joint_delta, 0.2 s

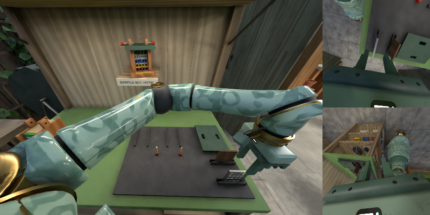R joints 115 78 -98 87 -96 111 -155, 462 -424 1038, 1 47 -88, -76 -57 -31, 31. L joints 102 -1 -83 81 -129 119 165, 458 -72 1005, -1 -1 -100, 84 55 -1, 42. Torso joints 285. Base. Head 34 34. Camera 161 49 1338, 68 46 -57, 56 -83 0

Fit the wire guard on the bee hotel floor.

L486498498505491488512500 B500500500
